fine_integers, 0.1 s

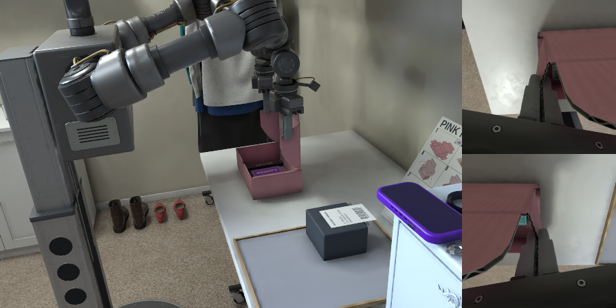R 559 -90 1020, 0 -1 -100, 20 -98 0, 2. L 570 145 1021, 0 0 -100, -31 -95 0, 2. Base. Camera 188 -1186 1491, 17 90 -41, 97 -22 -8
55859,-8976,102011,31205,3138,-57,192,57018,14525,102069,31028,-4872,20,192,0,0,0

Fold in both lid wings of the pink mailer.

55713,-8209,102096,31392,277,-4,46,56832,13737,102164,31341,-2019,19,4,1,0,-3
